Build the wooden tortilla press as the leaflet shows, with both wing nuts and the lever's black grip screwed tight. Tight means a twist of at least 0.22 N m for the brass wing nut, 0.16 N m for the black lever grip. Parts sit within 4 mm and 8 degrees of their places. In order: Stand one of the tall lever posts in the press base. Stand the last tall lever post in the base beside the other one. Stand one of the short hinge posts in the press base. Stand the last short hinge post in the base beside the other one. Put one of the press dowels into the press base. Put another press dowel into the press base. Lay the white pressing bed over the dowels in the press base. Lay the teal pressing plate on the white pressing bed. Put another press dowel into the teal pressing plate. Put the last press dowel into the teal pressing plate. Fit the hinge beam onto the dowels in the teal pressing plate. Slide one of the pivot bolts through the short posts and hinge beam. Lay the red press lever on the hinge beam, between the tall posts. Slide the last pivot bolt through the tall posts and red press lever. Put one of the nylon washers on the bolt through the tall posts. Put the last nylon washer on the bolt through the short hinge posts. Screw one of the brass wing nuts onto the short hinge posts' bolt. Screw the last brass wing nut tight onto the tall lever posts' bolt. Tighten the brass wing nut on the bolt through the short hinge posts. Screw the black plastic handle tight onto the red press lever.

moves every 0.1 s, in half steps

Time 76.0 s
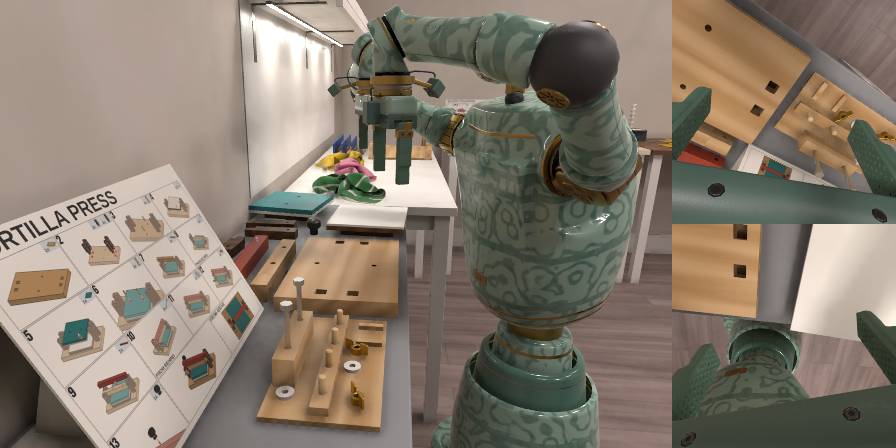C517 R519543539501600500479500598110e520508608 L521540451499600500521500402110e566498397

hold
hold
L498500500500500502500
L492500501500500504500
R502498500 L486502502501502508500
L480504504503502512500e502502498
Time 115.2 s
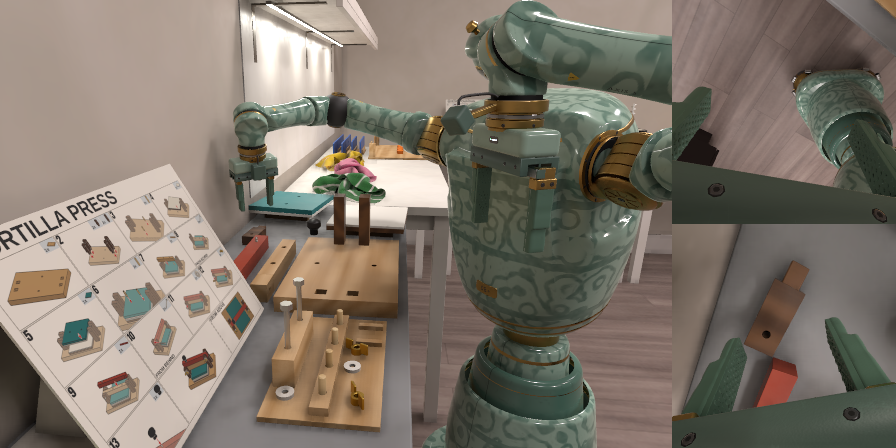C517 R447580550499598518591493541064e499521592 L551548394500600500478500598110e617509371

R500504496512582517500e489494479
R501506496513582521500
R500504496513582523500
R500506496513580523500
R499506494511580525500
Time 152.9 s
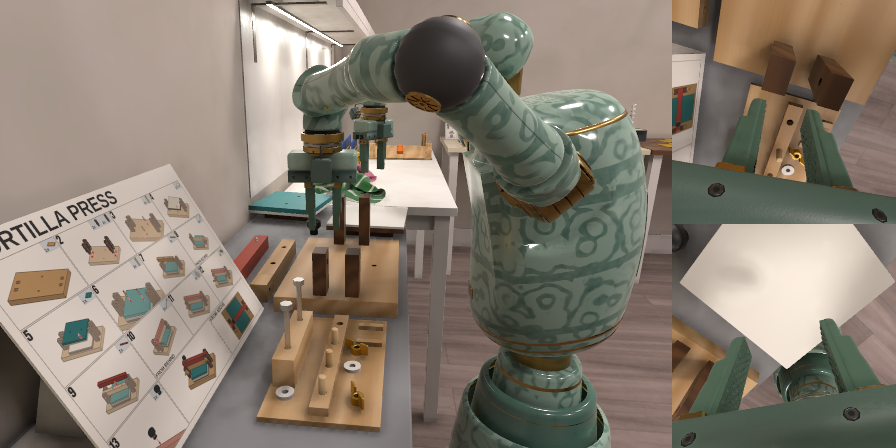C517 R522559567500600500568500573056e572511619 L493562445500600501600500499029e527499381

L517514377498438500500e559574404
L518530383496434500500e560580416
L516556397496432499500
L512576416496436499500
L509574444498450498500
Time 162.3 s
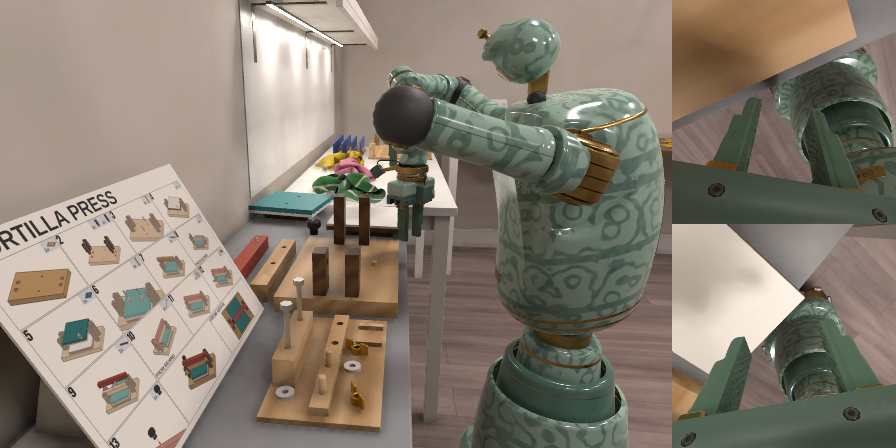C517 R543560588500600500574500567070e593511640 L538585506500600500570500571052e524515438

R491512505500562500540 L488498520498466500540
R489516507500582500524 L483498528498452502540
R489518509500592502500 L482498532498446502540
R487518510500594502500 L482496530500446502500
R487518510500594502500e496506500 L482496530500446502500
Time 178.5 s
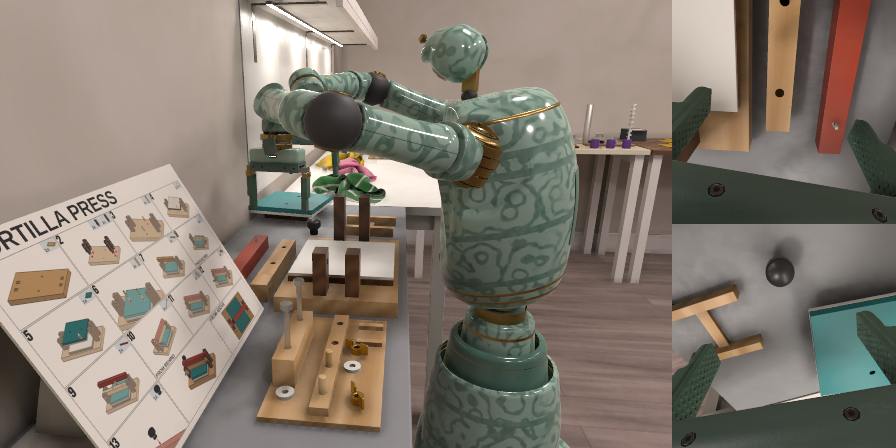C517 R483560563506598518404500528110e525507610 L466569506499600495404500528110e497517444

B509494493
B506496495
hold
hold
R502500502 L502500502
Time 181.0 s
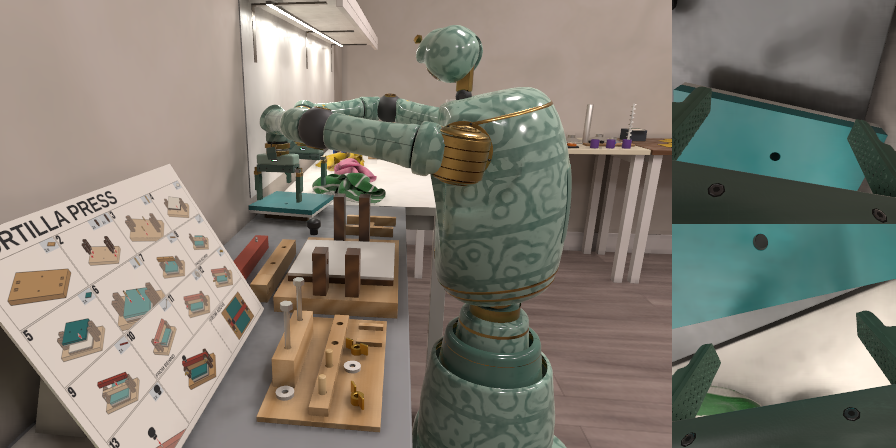C517 R473583639501600504405500530110e542524658 L456583583499600496405500530110e489527521

R502506498 L498510498
R502516498 L496524497500502500500
R502528498 L496538497
R501536496 L496546497
R501538494 L496536500
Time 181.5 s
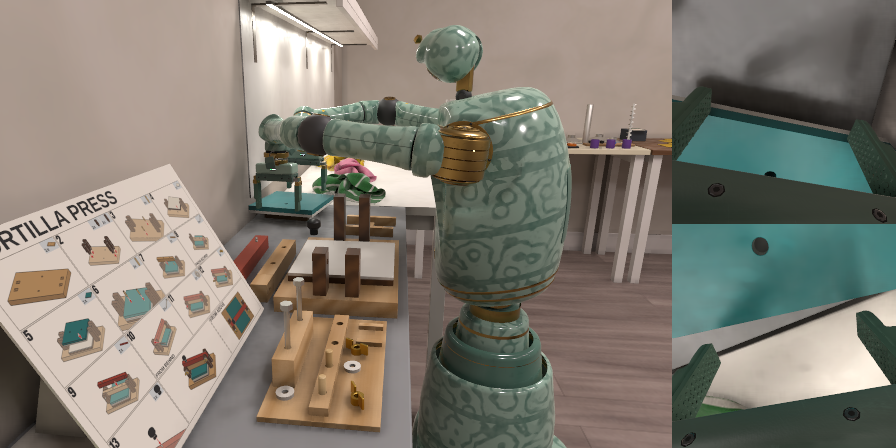C517 R474589639501600504405500530110e542527658 L455591583499600496405500531110e489531521

R499534492 L500520502
R499522494 L502508504
R500510496
R501502496
R502500498500500498500
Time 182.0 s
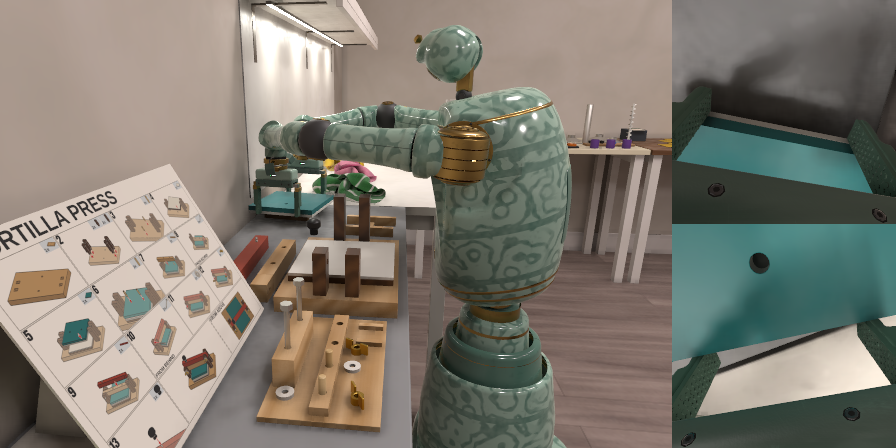C517 R473594638501600504405500530110e541530658 L454594583499600496405500530110e489533522

hold
R500500498500500500500
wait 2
R502498500
hold
R500498496 L502498502
R499498490 L503498508
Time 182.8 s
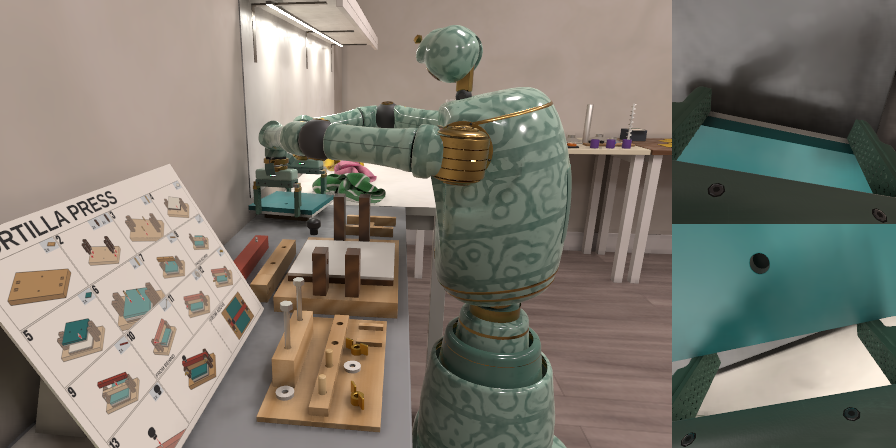C517 R473594638502600504405500530110e541530657 L454594583499600496405500530110e489533522

R496498486 L505498511
R496498482 L508498515
R496498480 L508498517
hold
hold
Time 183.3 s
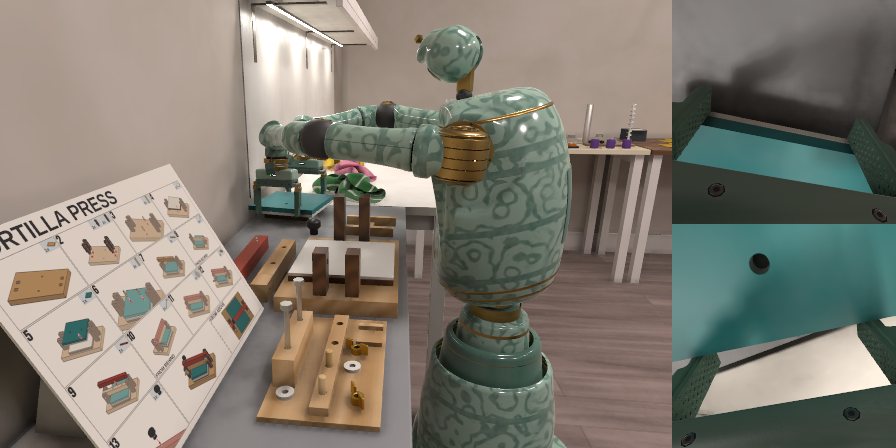C517 R473594638502600506405500530110e540530657 L454594583499600495405500530110e490533523

hold
R499494478 L512494519
R503488477 L518488518
R511476476 L524476515504502500500
R517462474 L532462514
R521448471 L535450510
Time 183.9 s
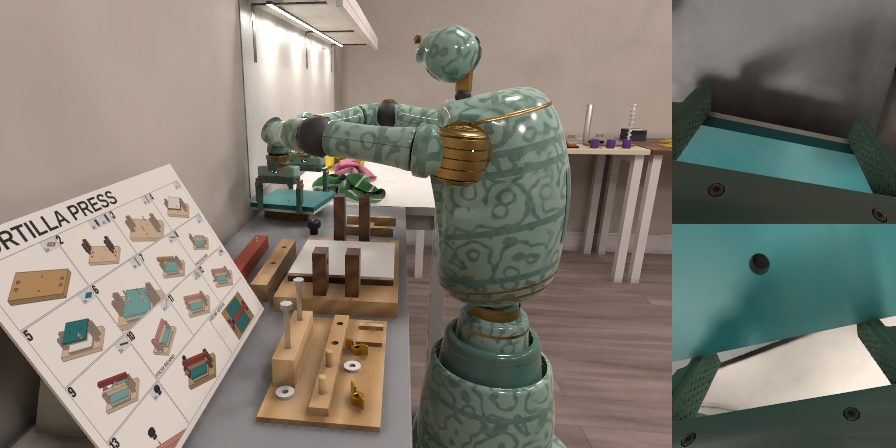C517 R476591637502600506405500531110e542527659 L456590583498600494405500531110e489530521

R522442469496496500500 L537444508
R524438463 L540438501
R529438454 L543436493
R536438447 L550438484
R541442443 L554444479
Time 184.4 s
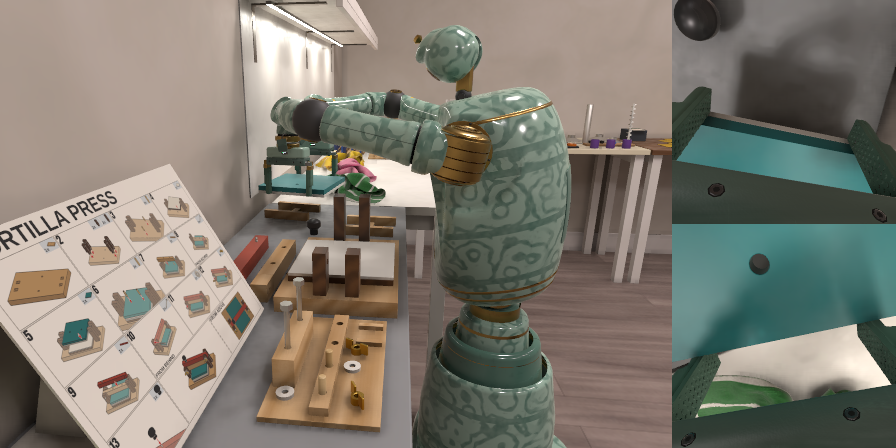C517 R483577632502600506405500530110e547520661 L464576578498600495405500530110e486521512

R545444440 L556446477
R545446440 L557444475502502500500
R545446440 L557444475
R545448442 L558446477
R540452445 L550452482
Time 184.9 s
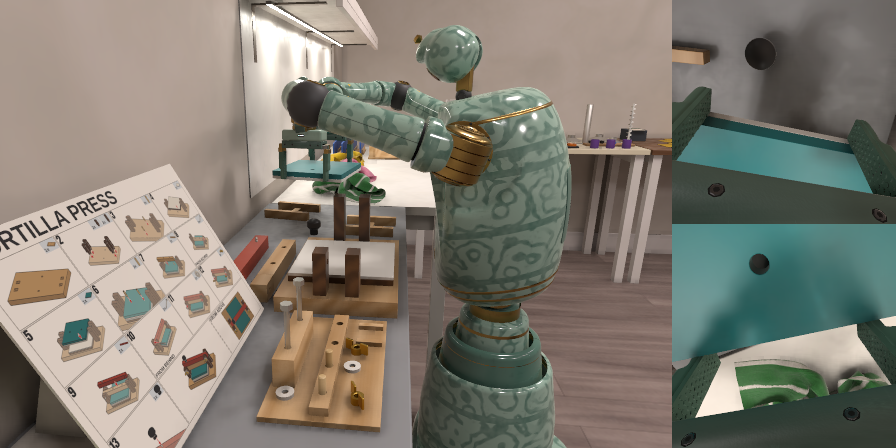C517 R495565622502600506405500530110e551513662 L477564568498600494405500530110e486512500

R532458452 L543458487
R523468459 L534468494
R514476468 L526476501
R507486475
hold
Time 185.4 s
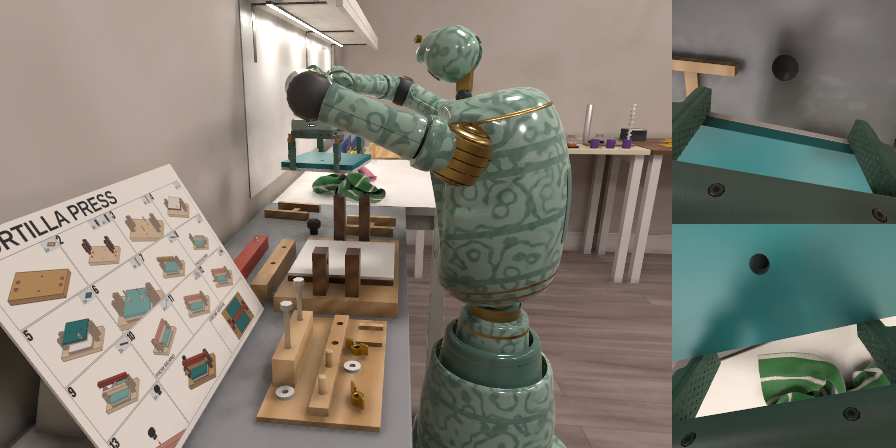C517 R501558616502600506405500531110e553510662 L483558563498600494405500530110e486508495

hold
hold
hold
B500500502
B500500505
B500500508
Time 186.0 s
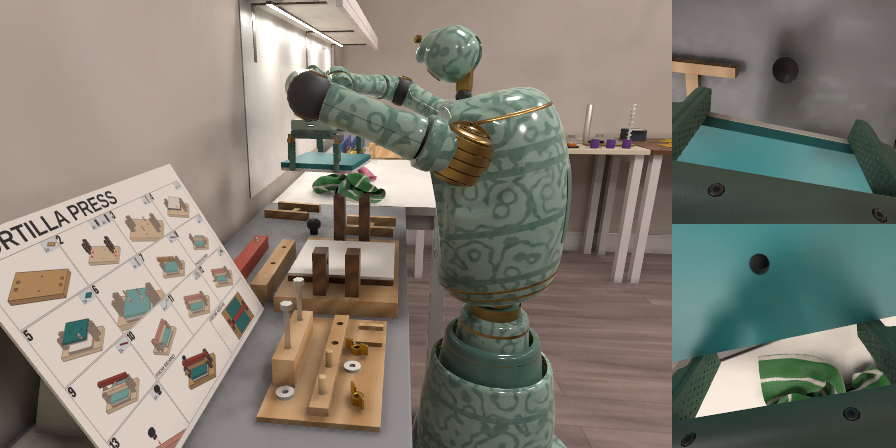C517 R501559615502600506405501530110e552510661 L482558561498600494405500530110e487508494

B500500510
B500500513
B500500514
B500500515
B500500517
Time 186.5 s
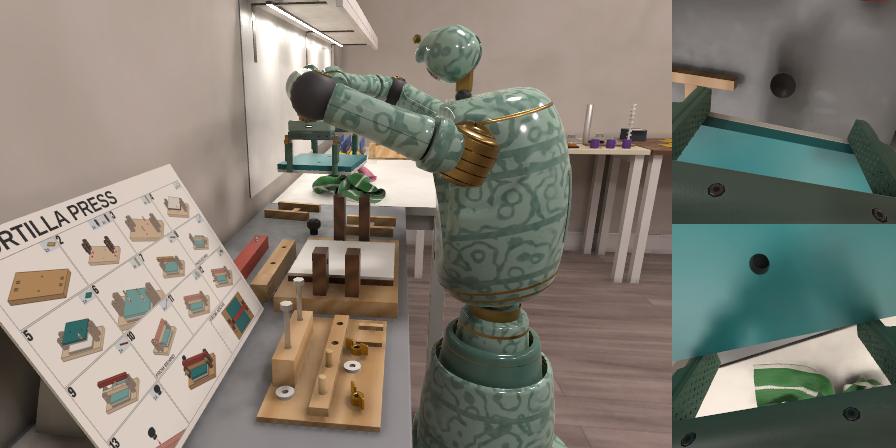C517 R497559610502600506403501525110e546510659 L481558556499600494403500525110e489508489

B500500517
B500500517
B500500517
B500500516
B500500514
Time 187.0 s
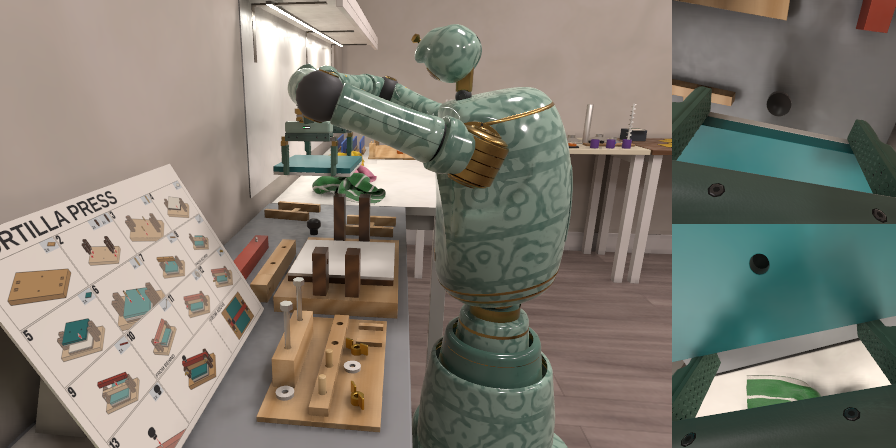C517 R493559604502600506402501519110e539510655 L480558549499600494402500519110e492508482

B500500513
B500500511
B500500508
B500500506
hold
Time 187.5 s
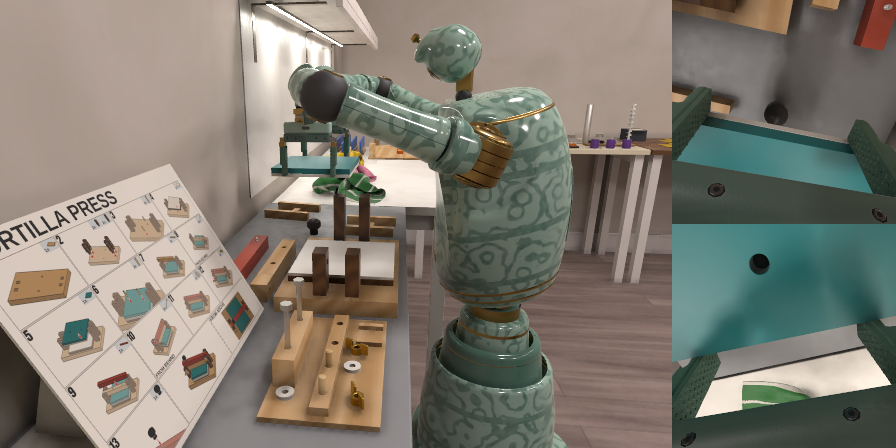C517 R490559600502600506401501516110e534510653 L480558544499600494401500516110e494508478

B500500501
B500500502
B500500505
B500500508
B500500511
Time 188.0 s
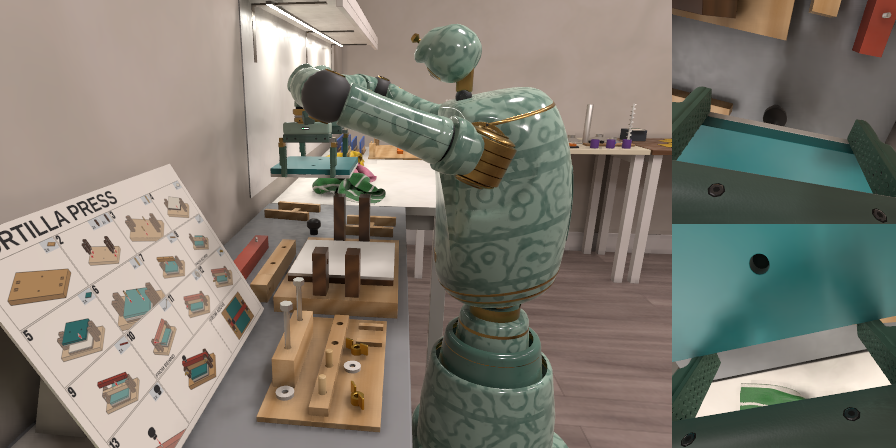C517 R489559598501600506401501514110e533510652 L480558542499600494401500514110e495508476

B500500513
B500500514
B500500515
B500500516
B500500517
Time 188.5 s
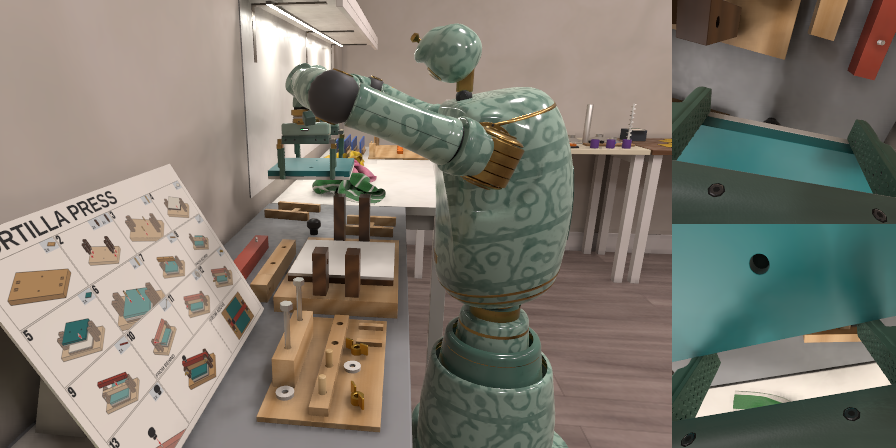C517 R486559592501600506400501509110e527510648 L480558535500600494400500509110e498508471

B500500517
B500500517
B500500516
B500500515
B500500513
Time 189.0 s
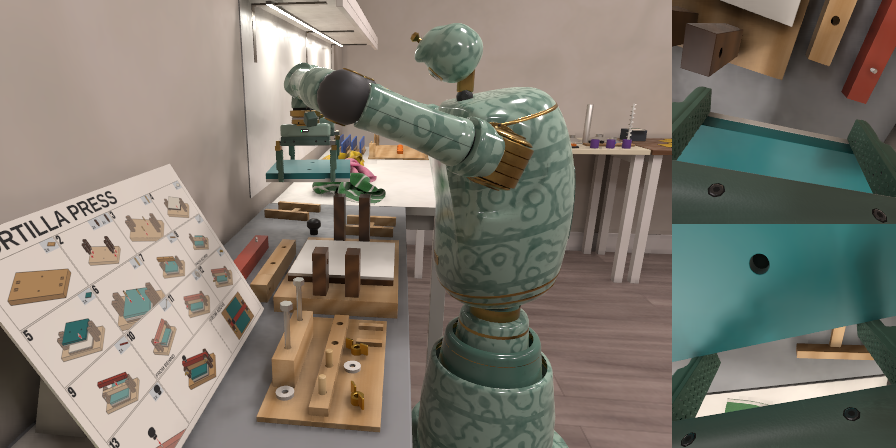C517 R483559585501600506400501503110e520510644 L480558528500600494400500503110e502508464

B500500511
B500500509
B500500507
hold
B500500502
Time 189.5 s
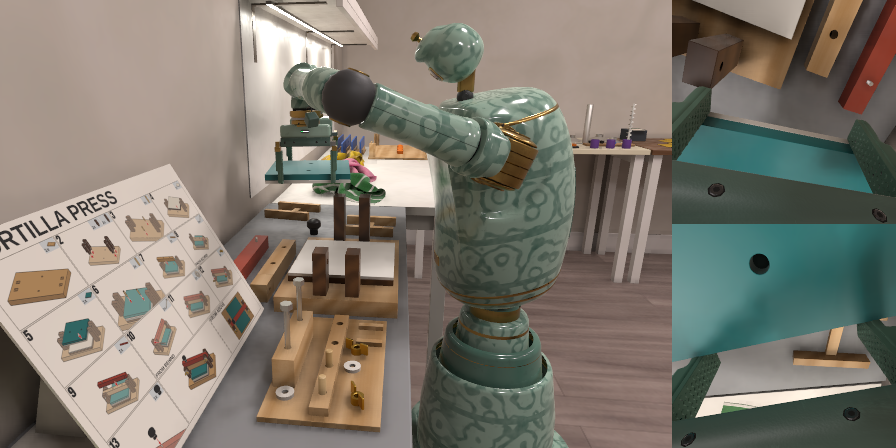C517 R482559582501600507400501500110e517510641 L480558525500600494400500500110e505508462

B500500505
B500500509
B500500511
B500500510
B500500506
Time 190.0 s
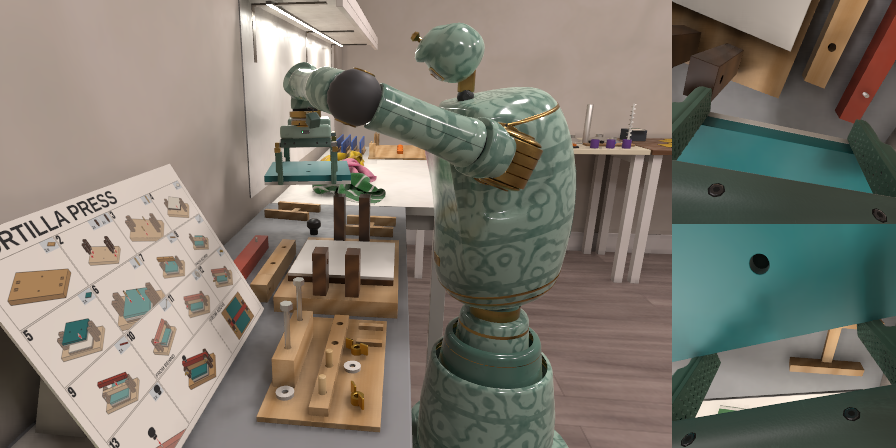C517 R480559578500600507400501497110e514510639 L481558521500600494400500497110e507508459

hold
hold
R507494475496498500500 L505492509
R512494464496500500500 L508492499
R520492449 L512492482504504501500
R524492435496502500500 L516494468504506501500
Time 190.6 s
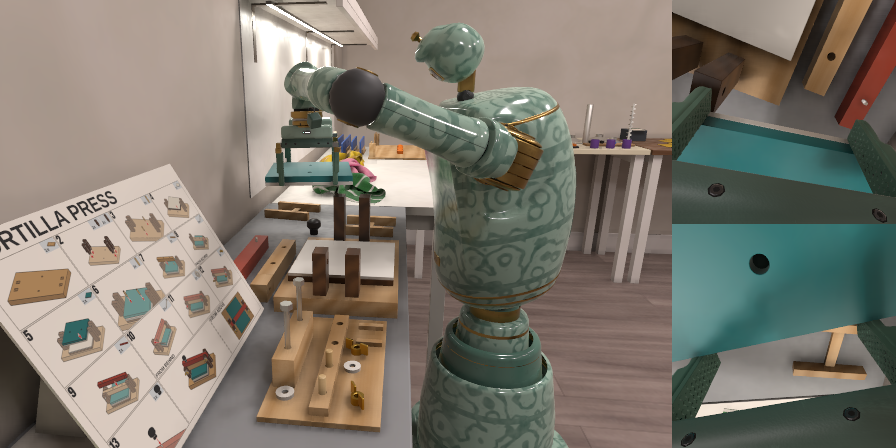C517 R482558574500600507400501498110e512510636 L482558518500600494400500498110e508508455

R531494422496502500500 L519494455504506501500
R534494413494504501500 L522492447504506501500
R537494409494504501500 L523492443504508501500
R537494409494502501500 L525492442
R535494409494502501500 L525494442504506500500
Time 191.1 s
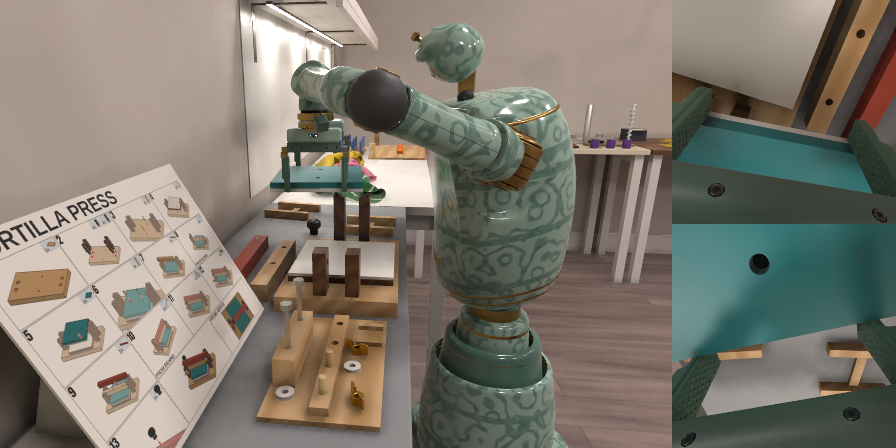C517 R490558557501600507400501503110e506509623 L487558500500600494400500503110e515509437

R535494409494502501500 L523492443502506500500
R535494409494502503500 L523492441502506500500
R535494407494502503500 L523492441502506500500
R535496409494502503500 L525494441504504500500
R533496409494502503500 L523494443504504500500
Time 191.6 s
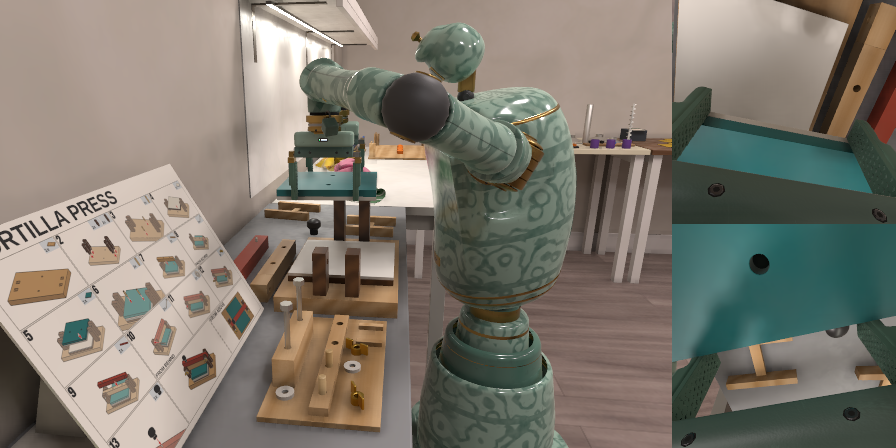C517 R499558537502600507400501509110e501509605 L493558480499600495400499509110e528511421

R533496409 L523496443502504500500
R533498409494500503500 L523498443502504500500
R532506415492500503500 L522506449502504498500
R527516426492500503500 L519516459502502498500
R519532441 L515532474502500498500
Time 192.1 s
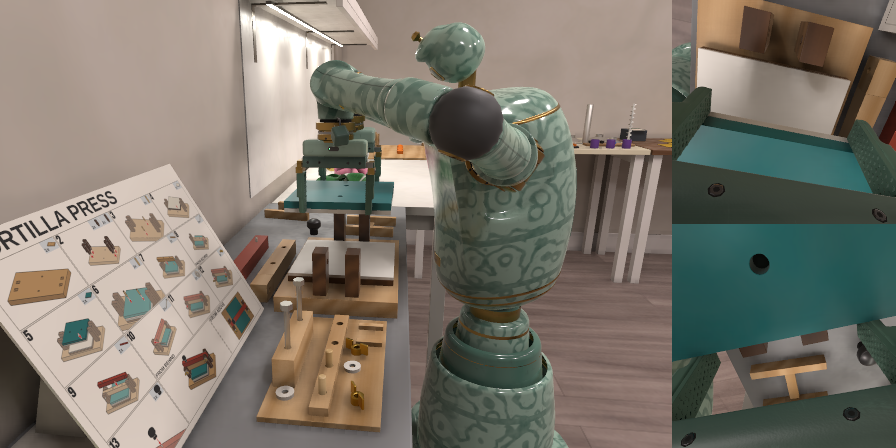C517 R506561519502600507401501514110e501511587 L498560463498600494401499514110e542516409

R511546456 L513544488
R506554467 L508556501
R503558477 L505560509
R502554482 L504554514
R502546482 L504544516504498498500
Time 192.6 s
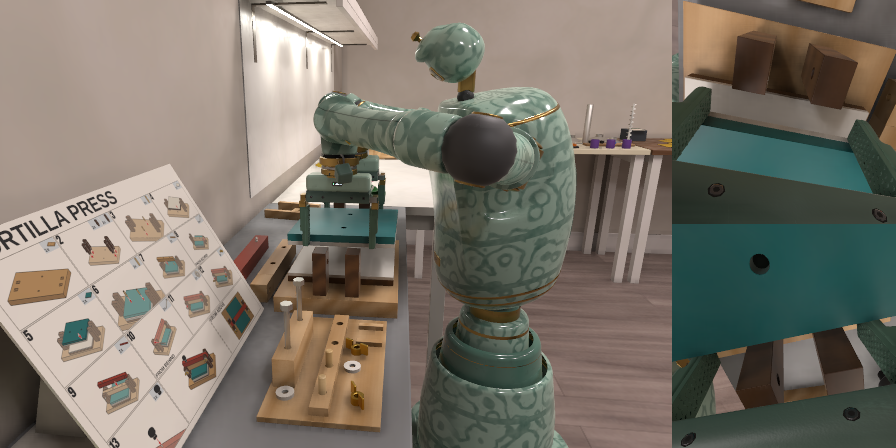C517 R508576515502600507401501515110e498520583 L499575459498600494401499515110e544523406

R500530482 L504532514
R500516482 L504520514
R500506484 L504508516
hold
hold
